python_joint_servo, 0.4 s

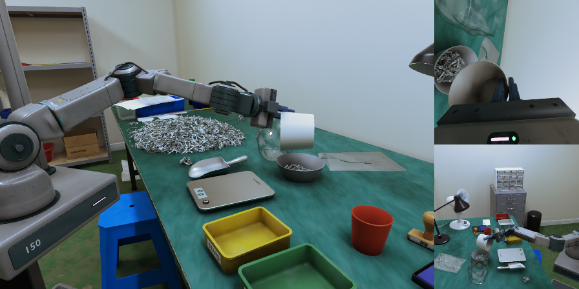R joints -82 73 -83 98 -31 -57 -13, 650 450 203, 69 66 -30, 4 38 92, 8. Torso joints 416. Camera 736 -375 389, -35 88 -32, 93 35 -4
arm.servo_j([-1.425, 1.275, -1.456, 1.716, -0.549, -0.997, -0.230])
arm.gripper.move(0.008)
torso.move(0.416)

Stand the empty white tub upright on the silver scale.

arm.servo_j([-1.356, 1.119, -1.438, 1.654, -0.992, -1.110, 0.089])
arm.gripper.move(0.000)
torso.move(0.417)
